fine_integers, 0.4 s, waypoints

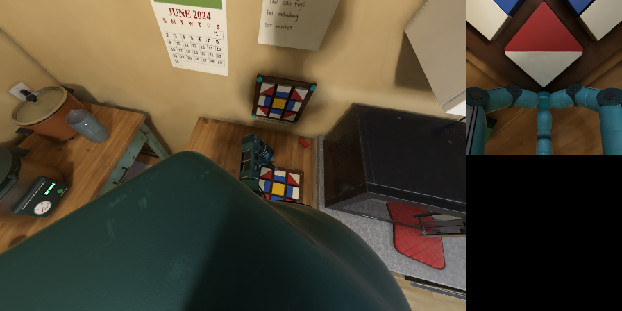R 405 267 28, 0 0 -100, -82 57 0, 16, tips 0 -17 136, 14 8 136, -14 8 137. Base. Head 54 62. Camera 66 50 847, 28 37 -89, 81 -59 0
40522,26678,2789,-14554,27780,35,1613,0,-1661,13629,1399,807,13617,-1414,816,13670,0,0,0,9370,10889

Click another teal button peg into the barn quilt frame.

40522,26679,1897,-14571,27818,42,173,0,-408,12746,-694,-288,11896,679,-279,11832,7,-2,-2,9362,10889
